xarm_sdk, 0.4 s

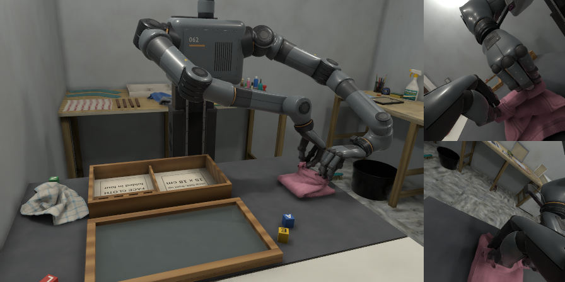R 399 287 74, -5 -19 -98, 24 95 -20, 0, tips 15 36 124, 24 50 125, 6 51 125, -13 48 121. L 503 293 76, 1 -48 -88, 0 88 -48, 1, tips 16 -38 123, 24 -56 125, 6 -55 126, -13 -48 121. Base. Camera 1278 -391 541, -88 31 -36, 32 95 4
right.set_servo_cartesian([399.0, 286.6, 74.3, -168.5, -0.3, 165.5])
right.set_gripper_position(0)
right.move_thumb(14.8, 35.5, 123.7)
right.move_index(23.7, 50.1, 124.8)
right.move_middle(5.6, 51.4, 125.2)
right.move_ring(-12.6, 47.9, 121.3)
left.set_servo_cartesian([503.5, 293.2, 76.1, -151.3, 0.4, -179.8])
left.set_gripper_position(7)
left.move_thumb(16.4, -37.8, 123.4)
left.move_index(24.3, -55.8, 125.2)
left.move_middle(5.6, -54.5, 125.8)
left.move_ring(-12.6, -47.9, 121.1)
base.move(0.0, 0.0, 0.0)

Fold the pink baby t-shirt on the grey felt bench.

right.set_servo_cartesian([397.5, 307.8, 49.9, -168.2, -0.2, 163.7])
right.move_thumb(20.4, 63.6, 111.8)
right.move_index(22.7, 32.4, 116.6)
right.move_middle(5.6, 42.3, 120.6)
right.move_ring(-13.1, 48.1, 120.8)
left.set_servo_cartesian([502.9, 314.2, 53.9, -149.7, 0.2, -179.8])
left.set_gripper_position(0)
left.move_thumb(20.5, -65.5, 110.9)
left.move_index(23.2, -38.3, 117.1)
left.move_middle(5.6, -43.7, 120.2)
left.move_ring(-13.1, -48.3, 121.1)
